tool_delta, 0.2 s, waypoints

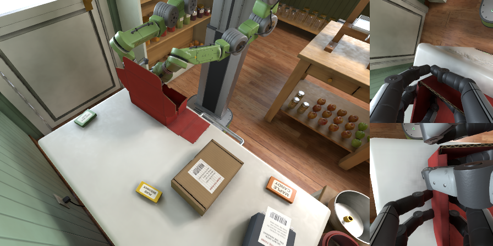R -186 704 711, 18 98 -3, 74 -16 -65, 3, tips 18 -3 141, 18 17 144, -18 18 144, -18 -1 140. L -127 679 759, -51 78 35, 72 61 -32, 0, tips 18 5 146, 18 -8 146, -18 -21 151, -18 4 144. Base. Camera 1623, 4 81 59, 100 -5 0

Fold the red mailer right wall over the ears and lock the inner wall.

R503499515502502499497t500499502i500491498m500491499r500502502 L498506506500501498500t500498498i500503499m500522493r500499500 B500500500
